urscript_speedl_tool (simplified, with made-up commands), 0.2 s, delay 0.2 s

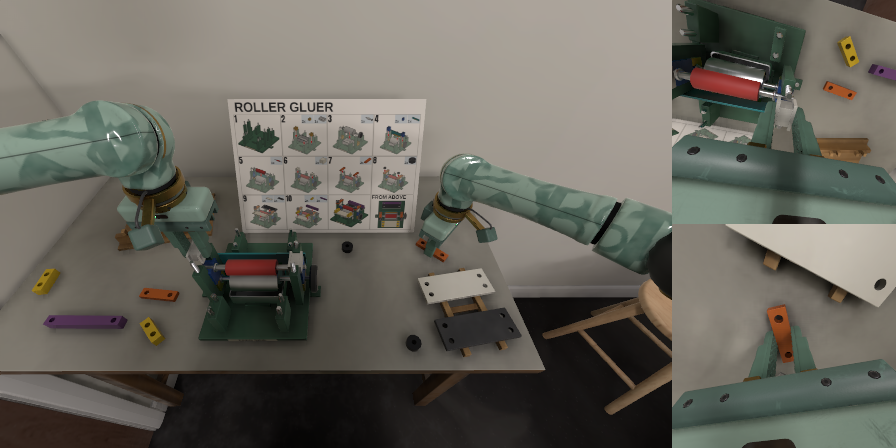R 223 521 385, -1 100 0, -68 0 -73, 19. L -236 383 280, 0 100 0, -100 0 0, 21. Base. Head 0 49. Camera 534, 0 75 66, 100 0 0

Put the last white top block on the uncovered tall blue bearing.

right: speedl(in_tool([0.000, 0.000, 0.000, 0.00, 0.00, 0.00]), a=5)
right: rq_move(255)
left: speedl(in_tool([0.001, 0.000, 0.028, 0.00, 0.00, 0.00]), a=5)
left: rq_move(255)
set_base([0.000, 0.000, 0.00])
set_head([0.00, 0.00])
